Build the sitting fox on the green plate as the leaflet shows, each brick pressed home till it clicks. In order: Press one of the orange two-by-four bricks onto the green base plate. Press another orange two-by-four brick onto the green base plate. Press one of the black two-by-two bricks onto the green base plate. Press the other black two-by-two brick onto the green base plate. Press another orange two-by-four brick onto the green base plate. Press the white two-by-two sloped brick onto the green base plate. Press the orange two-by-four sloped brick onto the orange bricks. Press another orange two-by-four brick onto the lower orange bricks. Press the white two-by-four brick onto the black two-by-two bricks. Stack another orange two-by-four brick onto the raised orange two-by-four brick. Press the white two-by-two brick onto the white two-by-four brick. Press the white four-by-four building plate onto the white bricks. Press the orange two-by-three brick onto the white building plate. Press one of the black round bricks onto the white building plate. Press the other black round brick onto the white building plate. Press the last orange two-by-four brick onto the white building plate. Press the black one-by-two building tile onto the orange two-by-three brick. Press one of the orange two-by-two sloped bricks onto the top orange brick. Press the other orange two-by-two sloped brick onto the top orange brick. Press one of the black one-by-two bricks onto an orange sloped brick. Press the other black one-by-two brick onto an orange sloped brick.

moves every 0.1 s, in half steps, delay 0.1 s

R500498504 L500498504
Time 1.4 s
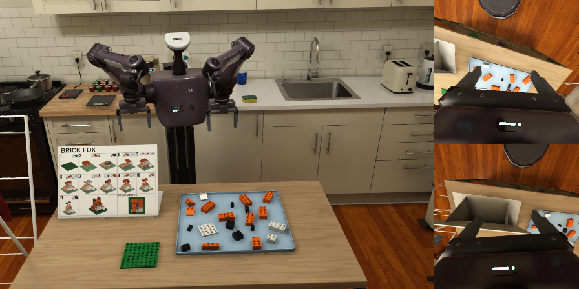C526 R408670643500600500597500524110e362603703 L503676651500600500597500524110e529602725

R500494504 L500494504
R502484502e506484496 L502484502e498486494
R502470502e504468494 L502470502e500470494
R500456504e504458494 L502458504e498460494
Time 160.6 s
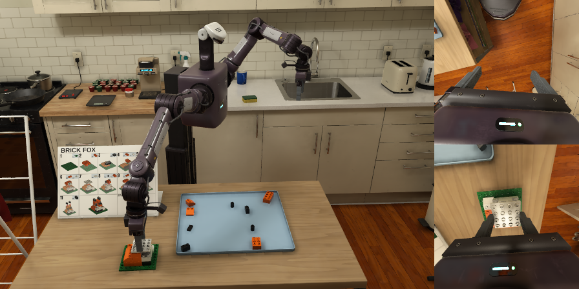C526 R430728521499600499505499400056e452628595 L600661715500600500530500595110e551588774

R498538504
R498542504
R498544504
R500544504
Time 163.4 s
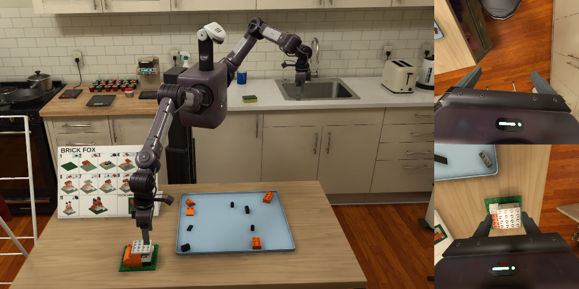C526 R442720523500600499504499400054e459615599 L600661715500600500530500595110e551588775

R606506519502502500500
R606506521
R606506523
R606504523
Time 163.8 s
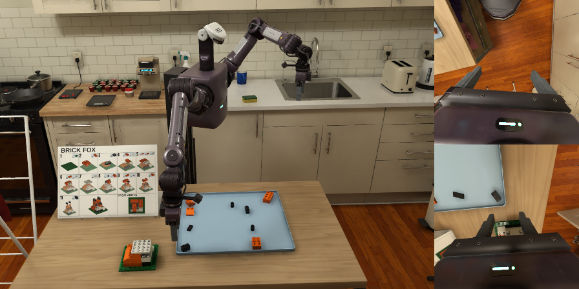C526 R466722527500600500503500400054e468611600 L600661714500600500530500595110e551588775

R604504523498502498500
R604506523
R606506521500502500500
R606506521
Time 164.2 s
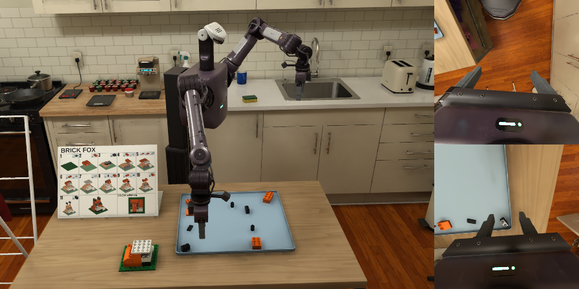C526 R486723531500600499502499400054e474610600 L600661715500600500530500595110e551588775

R604504521500502500500
R604504521
R602506521500502498500
R596512521
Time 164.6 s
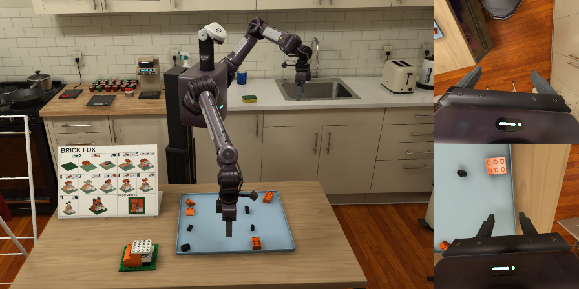C526 R510725535499600500501500400054e485612600 L600661714500600500530500595110e551588775

R588518519
R570530515
R552538512
R526536506
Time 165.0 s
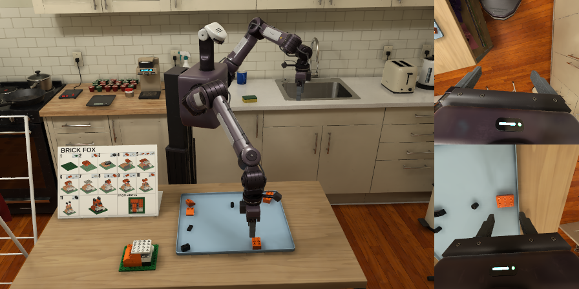C526 R529730539500600500500500400054e495618600 L600661715500600500530500595110e551588775

R506528504
R498514504
R498502502
hold
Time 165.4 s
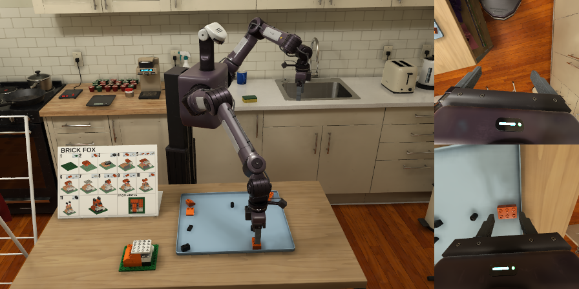C526 R533736539500600500500500400054e498623599 L600661714500600500530500595110e551588775

R498496504500502500500
hold
R498498502
hold
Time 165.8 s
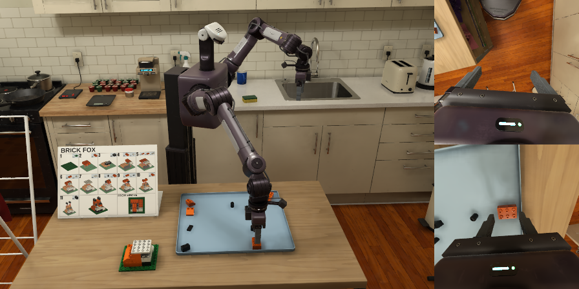C526 R533736539500600500499500400054e498623599 L600661714500600500530500595110e551588775

hold
hold
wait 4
R498506502
R498514502
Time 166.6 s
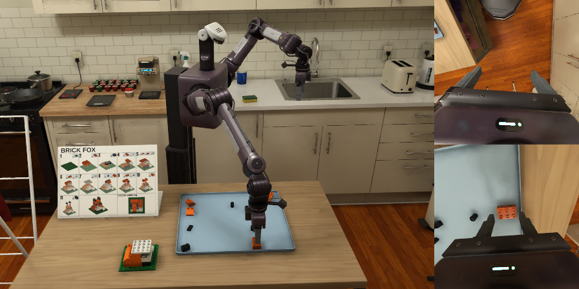C526 R533736539500600500499500400054e498623599 L600661714500600500530500595110e551588775

R496518502
R496514502
R498508504
hold
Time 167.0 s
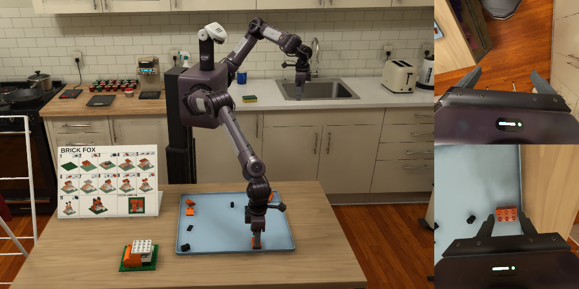C526 R533741539500600500499500400054e498626598 L600661714500600500530500595110e551588775

hold
R498496502498500500460
R498496502500500500460
R498496502500500500460
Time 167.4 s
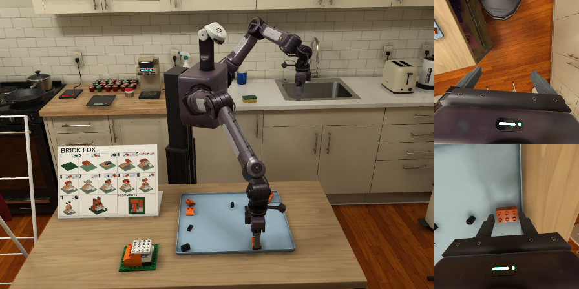C526 R533741539500600500499500400054e498626598 L600661714500600500530500595110e551588775

hold
R498498504500500500460
R500496504500500500490
R500496504500500500490
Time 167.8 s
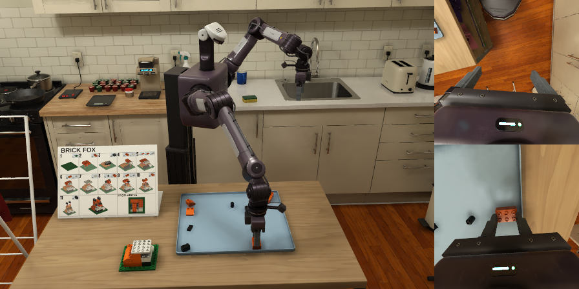C526 R533741539500600500499500400040e499626598 L600661714500600500530500595110e551588775

R498498502500500500490
R498498502
hold
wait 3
R498484504
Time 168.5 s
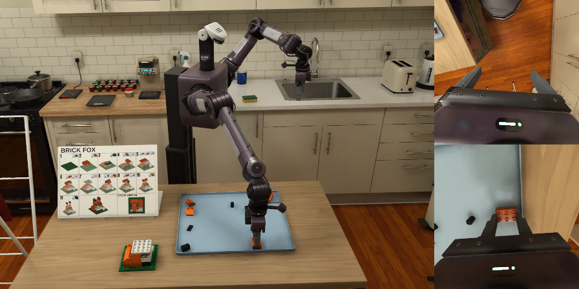C526 R533741539500600500499500400040e499626598 L600661714500600500530500595110e551588775

R496466504498502500500
R492446502500508500500
R482432500500516500500
R456436494500526500500
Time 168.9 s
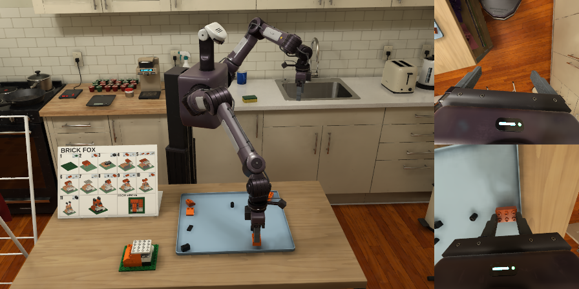C526 R532734539500600500496500400040e497621599 L600661714500600500530500595110e551588775

R430452491500534500500
R414470489500538500500
R408480485500538500500
R406484485500538500500e442496493
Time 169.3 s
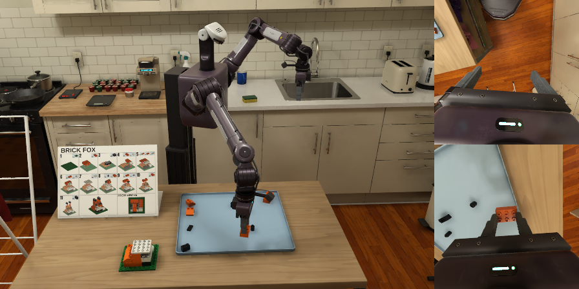C526 R519724537500600500473500404040e486613600 L600661715500600500530500595110e551588775

R406484487500538500500e444498495
R408482489500538502500e450498498
R408482487500538502500
R408482487500538500500
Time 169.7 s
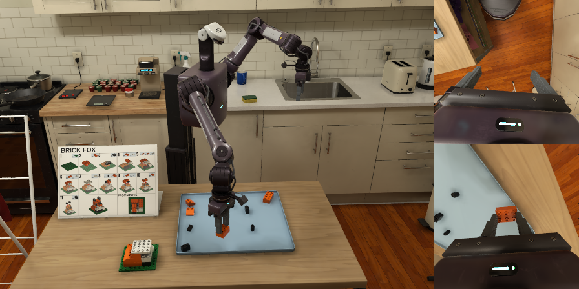C526 R499721533500600500446500416040e473612599 L600661714500600500530500595110e551588775

R408484487500538500500
R408484487500538500500
R408484485500538502500
R408482485500538502500
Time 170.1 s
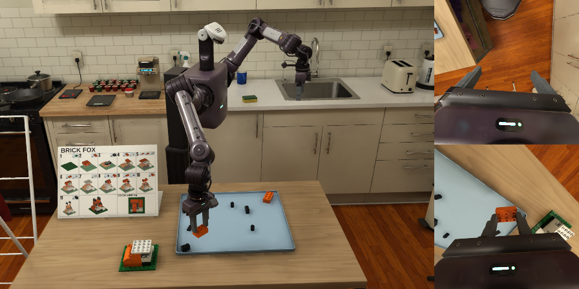C526 R476717529501600500422501438040e460612600 L600661714500600500530500595110e551588775

R408484487500538500500
R408484487498538500500
R406484487498538500500
R408488487500538500500
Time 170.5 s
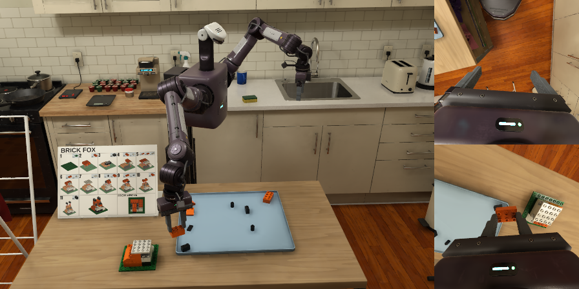C526 R459715526500600500408500460040e454613601 L600661714500600500530500595110e551588775

R412496487500536500500
R426510489500532502500
R442522493500526502500
R466526498500518500500
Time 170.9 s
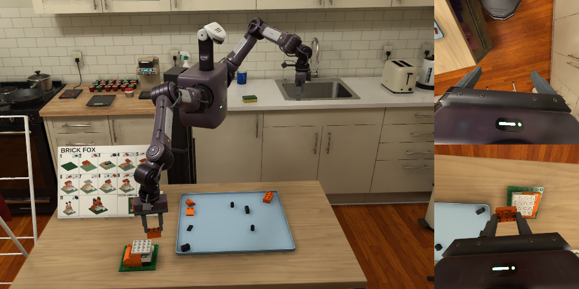C526 R440714522500600500401500486040e449618600 L600661714500600500530500595110e551588775

R486524500498510500500
R496520502
R498514504500502500500
R498508504
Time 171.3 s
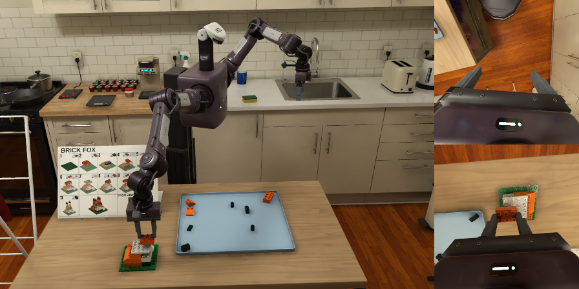C526 R436721521500600500400500495040e448624598 L600661714500600500530500595110e551588775

hold
hold
hold
hold
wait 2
